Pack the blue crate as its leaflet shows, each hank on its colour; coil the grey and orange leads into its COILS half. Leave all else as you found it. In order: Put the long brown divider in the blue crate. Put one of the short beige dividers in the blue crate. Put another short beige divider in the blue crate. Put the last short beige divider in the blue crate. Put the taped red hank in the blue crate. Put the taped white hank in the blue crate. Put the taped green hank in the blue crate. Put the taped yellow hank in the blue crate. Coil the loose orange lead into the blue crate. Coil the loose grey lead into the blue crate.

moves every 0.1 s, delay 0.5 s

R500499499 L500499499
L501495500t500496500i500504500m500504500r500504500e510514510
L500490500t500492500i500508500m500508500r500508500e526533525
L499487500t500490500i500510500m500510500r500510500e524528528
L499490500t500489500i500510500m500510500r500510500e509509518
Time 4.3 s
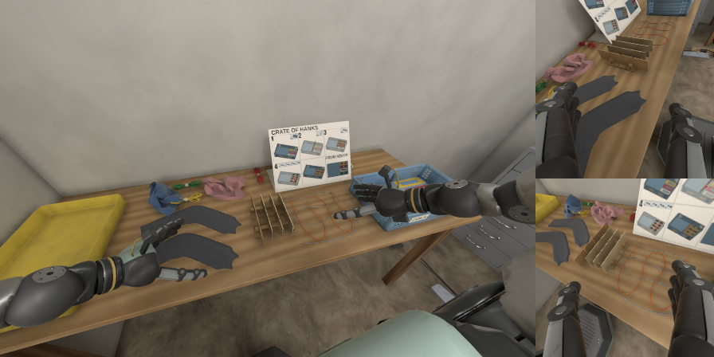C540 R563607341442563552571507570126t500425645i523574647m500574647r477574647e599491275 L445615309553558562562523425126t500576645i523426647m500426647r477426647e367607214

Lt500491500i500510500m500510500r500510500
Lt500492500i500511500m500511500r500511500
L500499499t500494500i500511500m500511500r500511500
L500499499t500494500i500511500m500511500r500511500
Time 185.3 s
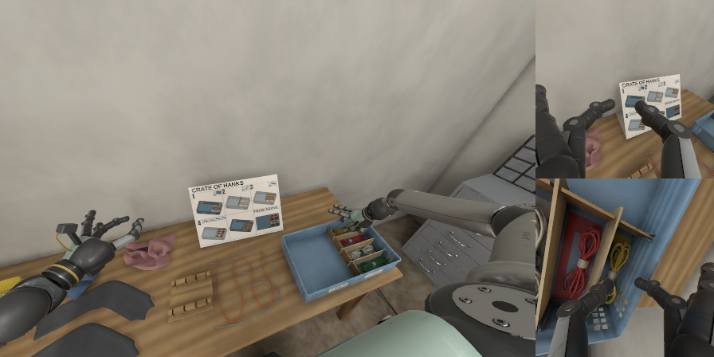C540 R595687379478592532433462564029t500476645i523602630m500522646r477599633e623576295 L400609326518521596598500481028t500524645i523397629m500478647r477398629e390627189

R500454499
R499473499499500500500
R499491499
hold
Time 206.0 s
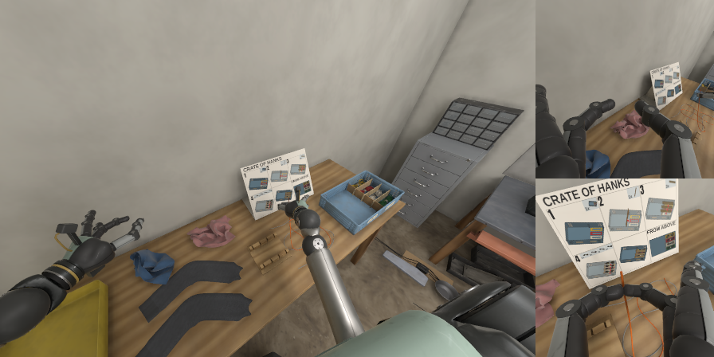C540 R523653385484548586599502517000t500490629i523588640m500505630r477586642e552646249 L401609326518521596598500481028t500524645i523397629m500478647r477398629e391627189

R531434503514505502500
R532434504514506502500
R532434505511506502500e509499529
R530436505508505501500
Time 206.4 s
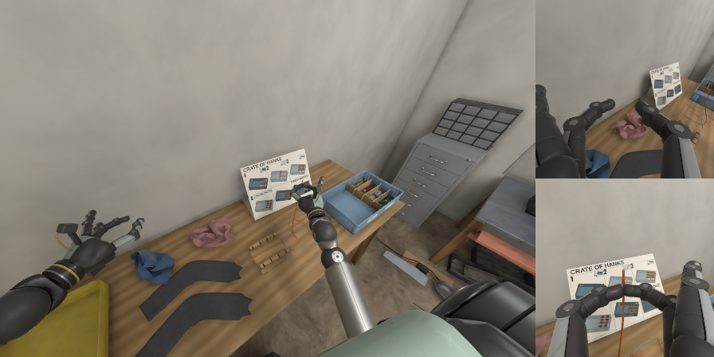C540 R535626387484497599599501516000t500490629i523588640m500504630r477586642e558646243 L400609327518521596598500481028t500524645i523397629m500478647r477398629e390627190

R529434504507505500500
R528436503506505500500
R527434502506505501500
R525434502506504501500
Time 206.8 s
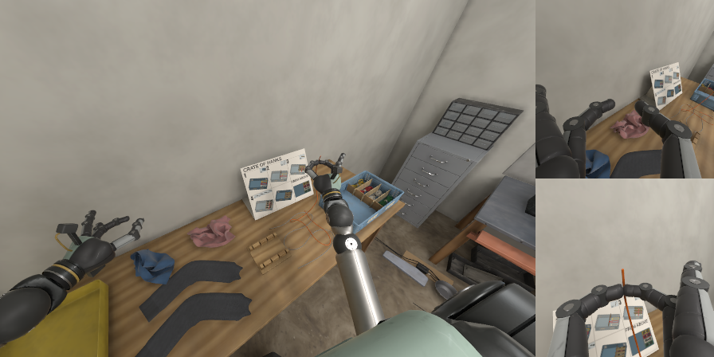C540 R548597390492476597600500508000t500490629i523588640m500504630r477586642e560646251 L400609326518521596598500481028t500524645i523397629m500478647r477398629e390627190

R523434502505504500500
R521436502504504500500
R518435501503503500500e517472548
R515434500502502500500e519466548
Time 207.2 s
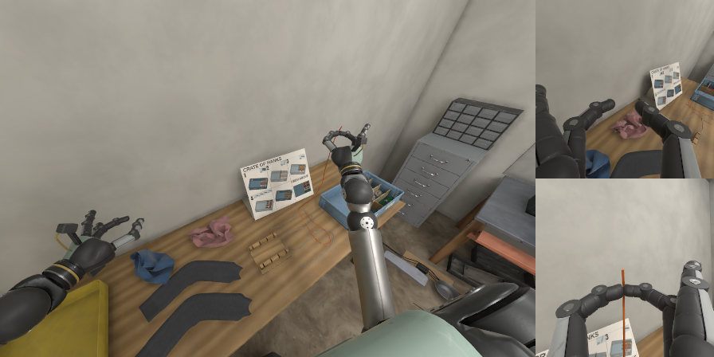C540 R561569392499466594600500501000t500490629i523588640m500504630r477586642e566643266 L400609326518521596598500481028t500524645i523397629m500478647r477398629e390627190

R512434499502502500500e516461548
R509435499
R504435498502501500500
R502433497
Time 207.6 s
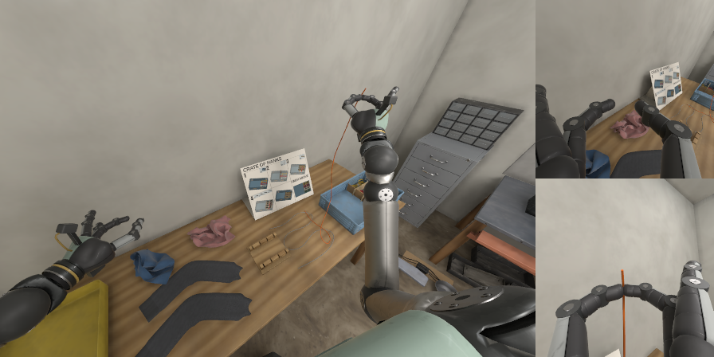C540 R571540394505459591600501495000t500490629i523588640m500504630r477586642e571635286 L400609326518521596598500481028t500524645i523397629m500478647r477398629e390627189

R501435498501500500500e503446537
R501434497e501444533
R501436497501499500500e496442529
R501435497e493441525
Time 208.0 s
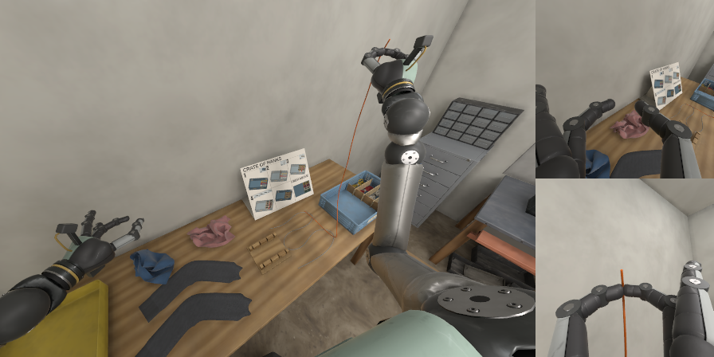C540 R576512395507457590600501492000t500490629i523588640m500504630r477586642e578619307 L400609326518521596598500481028t500524645i523397629m500478647r477398629e390627189

R501434497e493438520
R501433497
R501434497
R501435497
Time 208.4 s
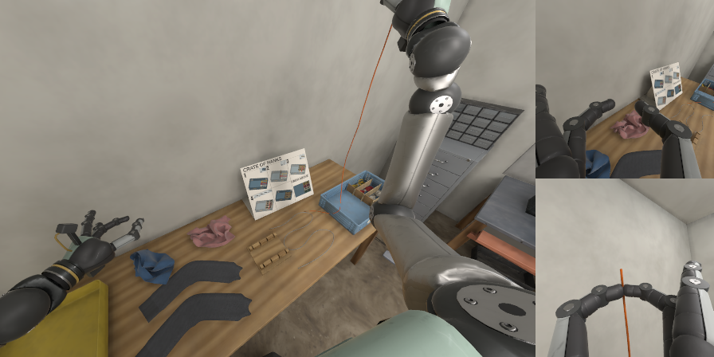C540 R576483394508455589600501491000t500490629i523588640m500504630r477586642e580596323 L401609326518521596598500481028t500524645i523397629m500478647r477398629e390627189

R500454497
R500480497
hold
hold
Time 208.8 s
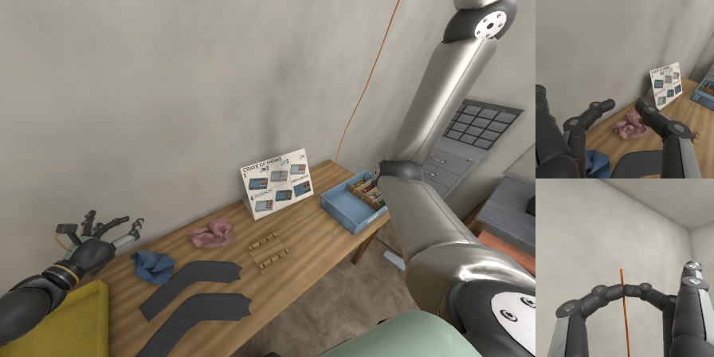C540 R577455394507455589600501492000t500490629i523588640m500504630r477586642e577569332 L401609326518521596598500481028t500524645i523397629m500478647r477398629e390627189

hold
R500499498
hold
R498499497
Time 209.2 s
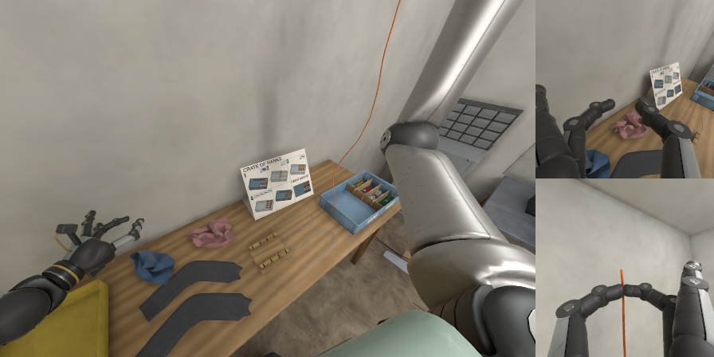C540 R577436394507455589600500492000t500490629i523588640m500504630r477586642e574550334 L401609326518521596598500481028t500524645i523397629m500478647r477398629e390627189

hold
hold
hold
hold
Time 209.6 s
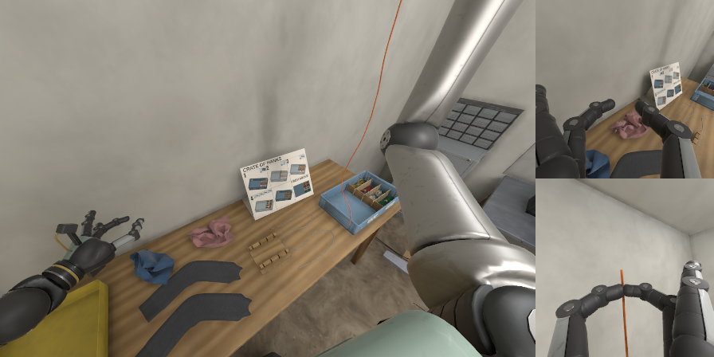C540 R577436394507454589600500492000t500490629i523588640m500504630r477586642e574550333 L400609326518521596598500481028t500524645i523397629m500478647r477398629e390627189

hold
hold
hold
hold
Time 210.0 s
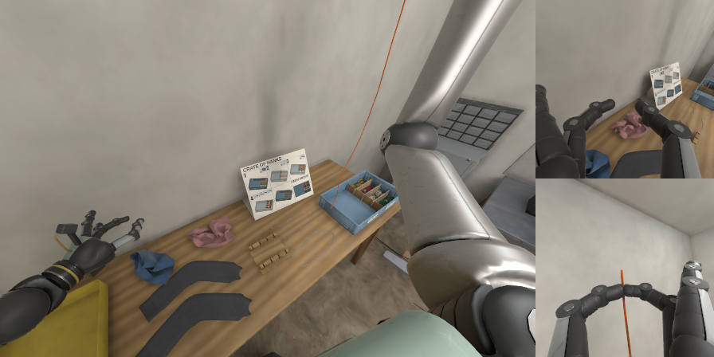C540 R576436394507454589600500492000t500490629i523588640m500504630r477586642e574550333 L401609326518521596598500481028t500524645i523397629m500478647r477398629e390627189

hold
hold
hold
hold
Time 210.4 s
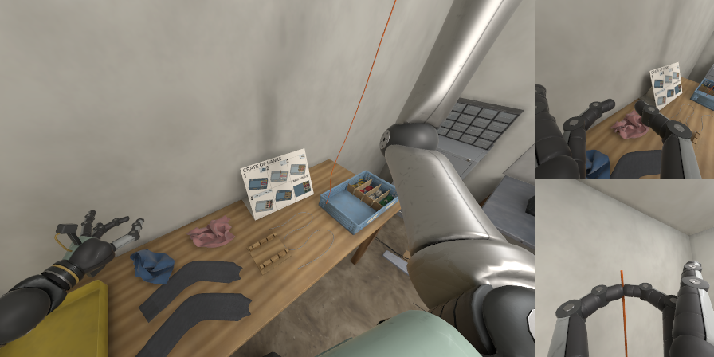C540 R576436394507454589600500492000t500490629i523588640m500504630r477586642e574551333 L401609326518521596598500481028t500524645i523397629m500478647r477398629e390627189

B499497500
B497487500
B493472501
B490458502
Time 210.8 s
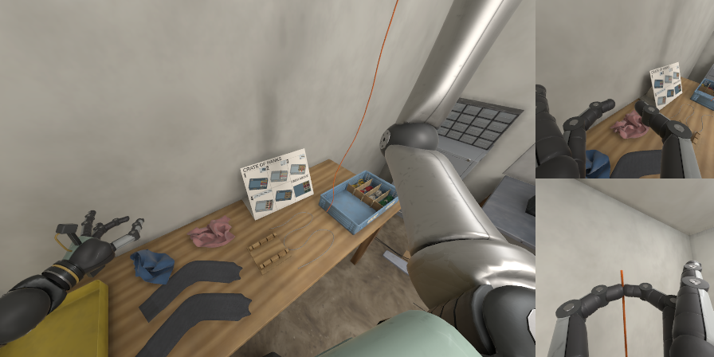C540 R576436394507454589600500492000t500490629i523588640m500504630r477586642e574551333 L401609326518521596598500481028t500524645i523397629m500478647r477398629e390627189

B487449502
B487447501
B488449501
B490459501
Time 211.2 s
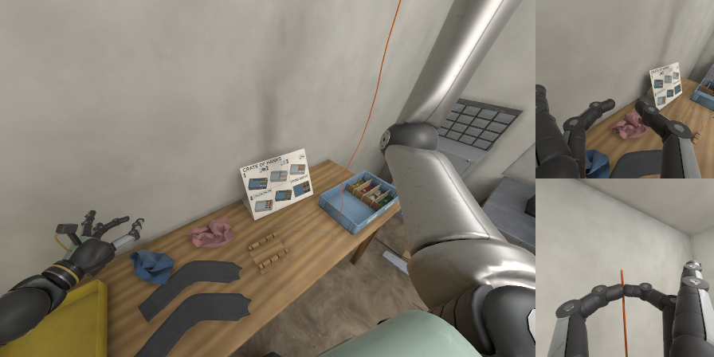C540 R576435394507454589600500492000t500490629i523588640m500504630r477586642e576551334 L401609326518521596598500481028t500524645i523397629m500478647r477398629e392627189

B493473501
B497488501
hold
hold
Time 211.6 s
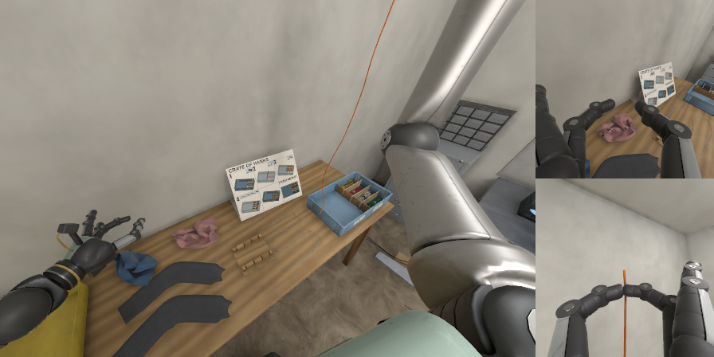C540 R578436394508454589600501492000t500490629i523588640m500504630r477586642e574551333 L401608326518521596598501481028t500524645i523397629m500478647r477398629e390627189

hold
hold
hold
hold
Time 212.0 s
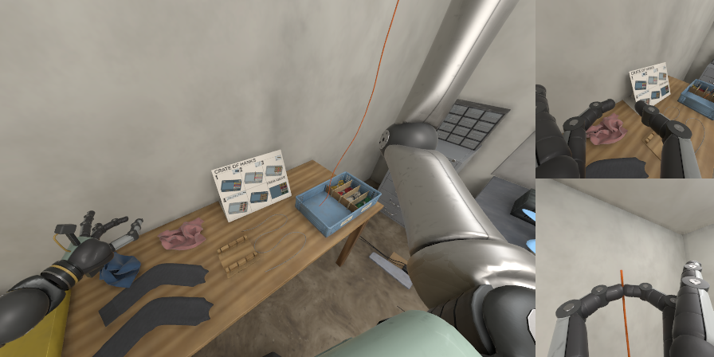C540 R575436394507454589600501492000t500490629i523588640m500504630r477586642e571550333 L399609326518521596598501482028t500524645i523397629m500478647r477398629e387627188

hold
hold
hold
hold
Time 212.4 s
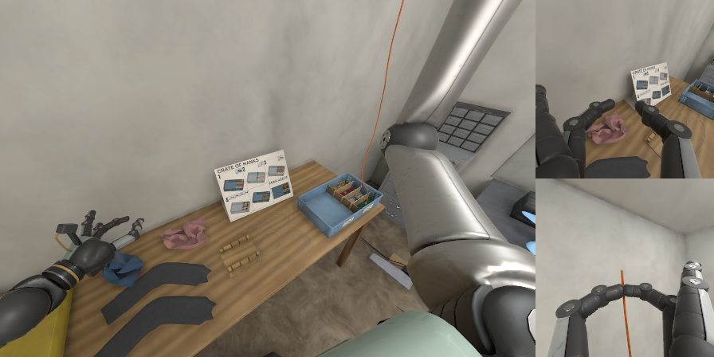C540 R576436394507454589600500492000t500490629i523588640m500504630r477586642e575551333 L401609326518521596598500481028t500524645i523397629m500478647r477398629e391627189

hold
R503499502
R503498507
R502498510
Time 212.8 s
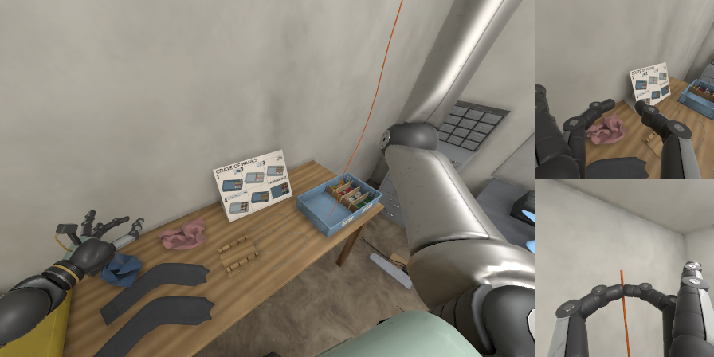C540 R576436394507454589600500492000t500490629i523588640m500504630r477586642e574551333 L400609326518521596598500481028t500524645i523397629m500478647r477398629e390627189

R501498510
R501498509
R502498508500501500500
R502498508
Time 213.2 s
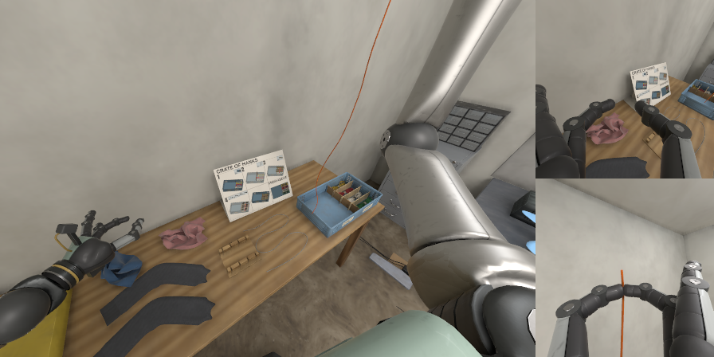C540 R576436395507454589600500492000t500490629i523588640m500504630r477586642e574550333 L401609326518521596598500481028t500524645i523397629m500478647r477398629e390627189

R502498509
R501498510
R501498509
R502499509
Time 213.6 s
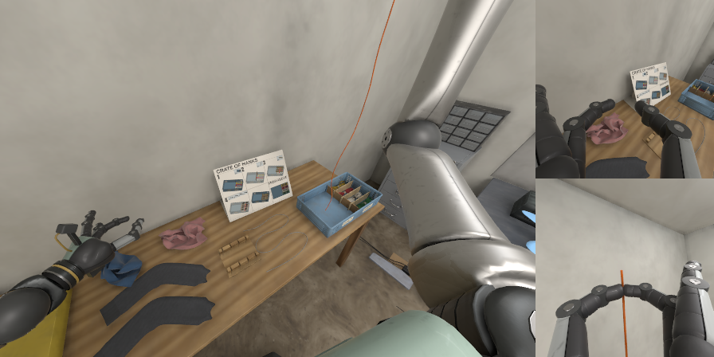C540 R577435400507455589600500492000t500490629i523588640m500504630r477586642e575549333 L401609326518521596598500481028t500524645i523397629m500478647r477398629e390627189

R502498509
R502498509
R501498509
R501498509500501500500
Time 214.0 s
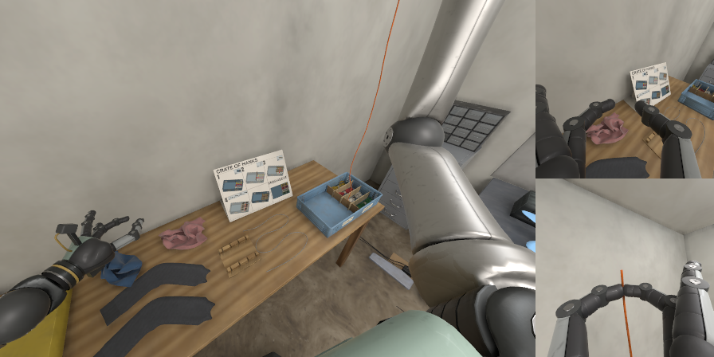C540 R578435405508455589600500491000t500490629i523588640m500504630r477586642e575548333 L401609326518521596598500481028t500524645i523397629m500478647r477398629e390627189

R501498508
R501498504
hold
hold
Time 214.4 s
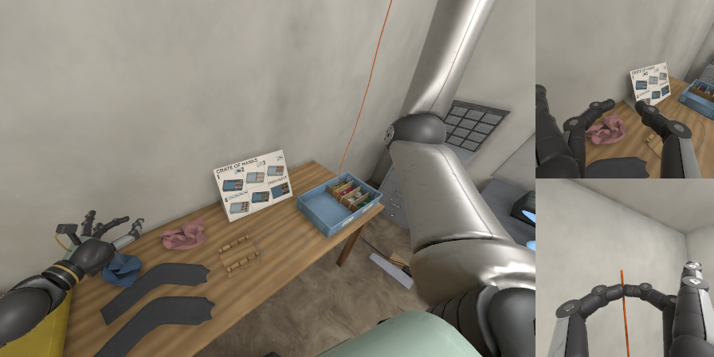C540 R578434409508455589600500491000t500490629i523588640m500504630r477586642e575547333 L401609326518521596598500481028t500524645i523397629m500478647r477398629e390627189

hold
hold
hold
hold
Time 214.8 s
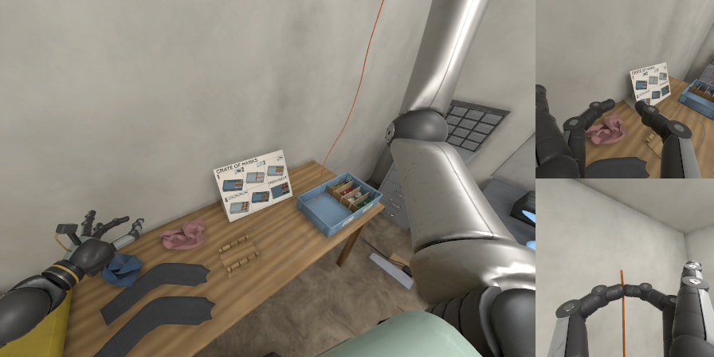C540 R579434414508455589600500491000t500490629i523588640m500504630r477586642e574545332 L401609326518521596598500481028t500524645i523397629m500478647r477398629e390627189

hold
hold
hold
hold
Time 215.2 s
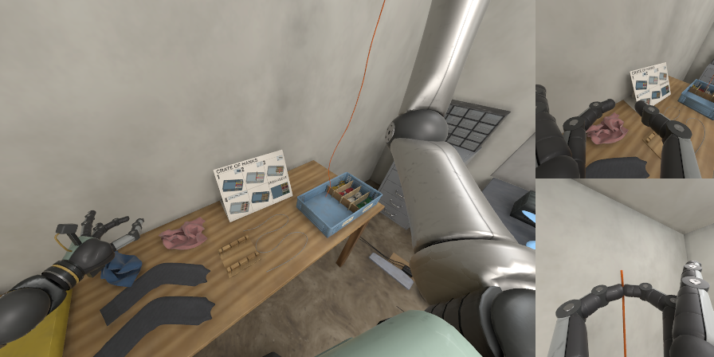C540 R579434413508455589600500491000t500490629i523588640m500504630r477586642e574545333 L401609326518521596598500481028t500524645i523397629m500478647r477398629e390627189

hold
hold
hold
hold
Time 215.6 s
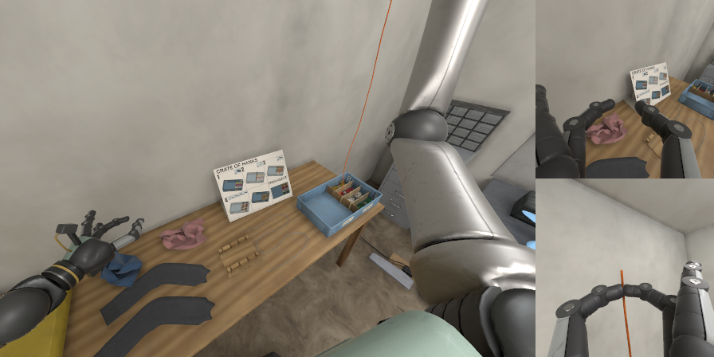C540 R579434414508455589600500491000t500490629i523588640m500504630r477586642e574545332 L401609326518521596598500481028t500524645i523397629m500478647r477398629e390627189

hold
hold
hold
hold
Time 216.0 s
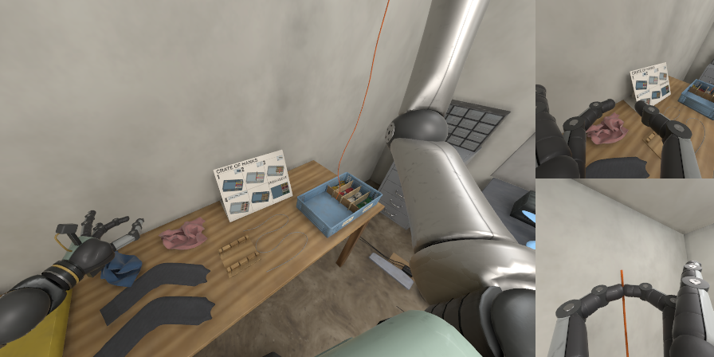C540 R579434413508455589600500491000t500490629i523588640m500504630r477586642e574545333 L401609326518521596598500481028t500524645i523397629m500478647r477398629e390627189

hold
hold
hold
hold
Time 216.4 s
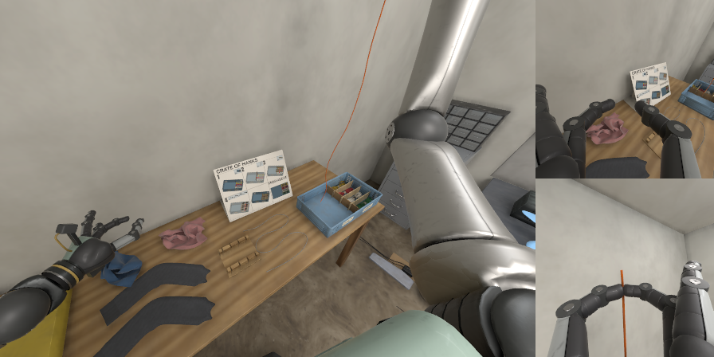C540 R579434413508455589600500491000t500490629i523588640m500504630r477586642e574545333 L401609326518521596598500481028t500524645i523397629m500478647r477398629e390627189

hold
hold
hold
hold
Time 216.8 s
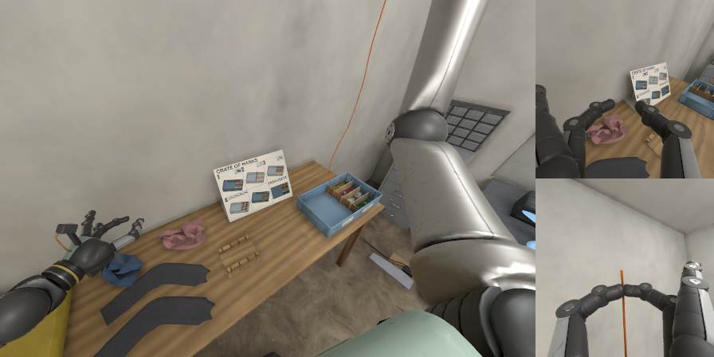C540 R579434413508455589600500491000t500490629i523588640m500504630r477586642e574545333 L401609326518521596598500481028t500524645i523397629m500478647r477398629e390627189

hold
hold
hold
hold
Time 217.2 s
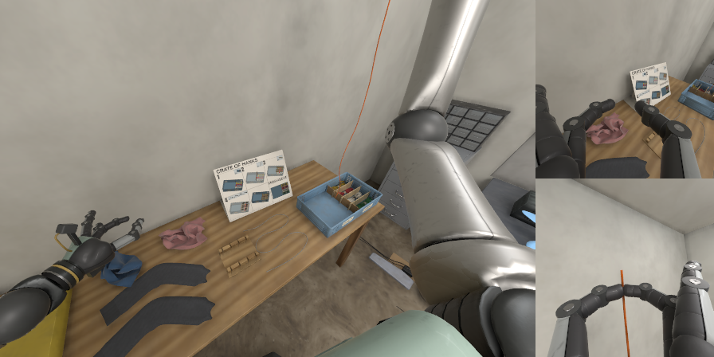C540 R579434413508455589600500491000t500490629i523588640m500504630r477586642e574545333 L401609326518521596598500481028t500524645i523397629m500478647r477398629e390627189

hold
hold
hold
hold
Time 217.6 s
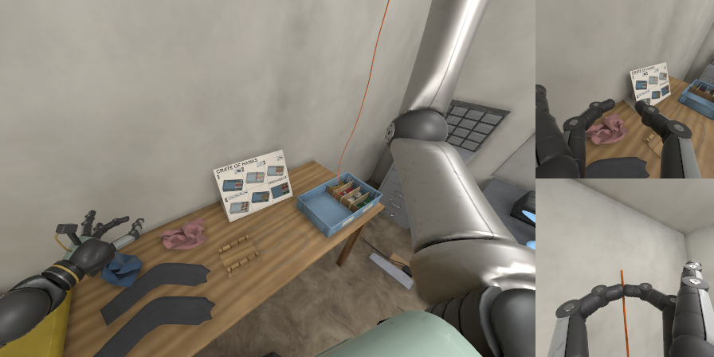C540 R579434413508455589600500491000t500490629i523588640m500504630r477586642e574545333 L401609326518521596598500481028t500524645i523397629m500478647r477398629e390627189

hold
hold
hold
hold
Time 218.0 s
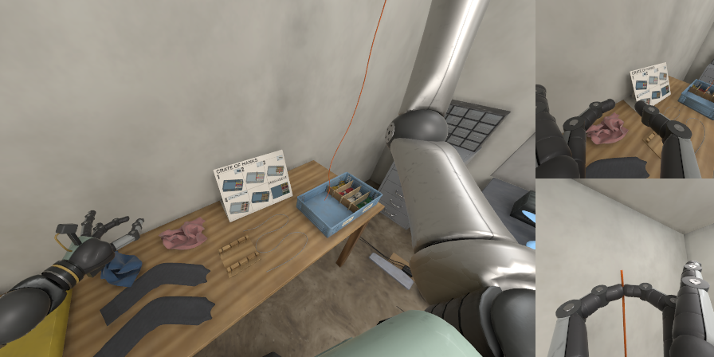C540 R579434413508455589600500491000t500490629i523588640m500504630r477586642e574545333 L401609326518521596598500481028t500524645i523397629m500478647r477398629e390627189

hold
hold
hold
hold
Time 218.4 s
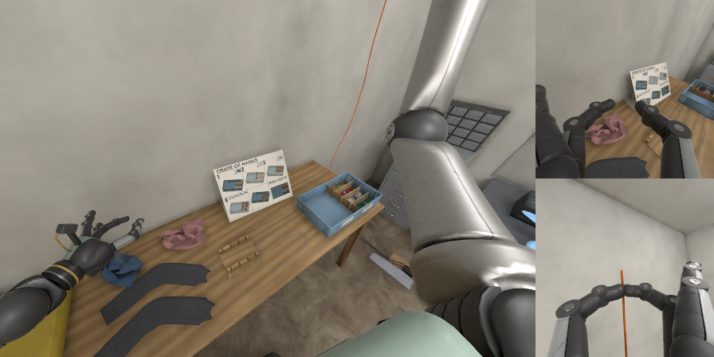C540 R579434413508455589600500491000t500490629i523588640m500504630r477586642e574545333 L401609326518521596598500481028t500524645i523397629m500478647r477398629e390627189

hold
hold
hold
hold
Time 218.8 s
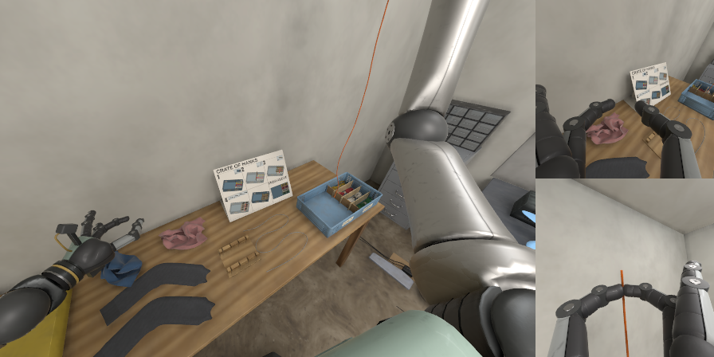C540 R579434413508455589600500491000t500490629i523588640m500504630r477586642e574545333 L401609326518521596598500481028t500524645i523397629m500478647r477398629e390627189

hold
hold
hold
hold
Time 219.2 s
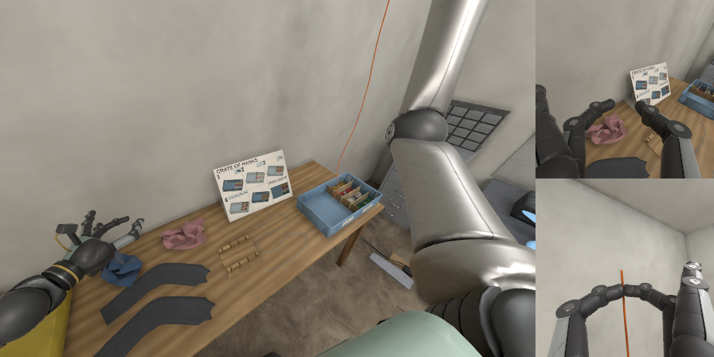C540 R579434413508455589600500491000t500490629i523588640m500504630r477586642e574545333 L401609326518521596598500481028t500524645i523397629m500478647r477398629e390627189

hold
hold
hold
hold
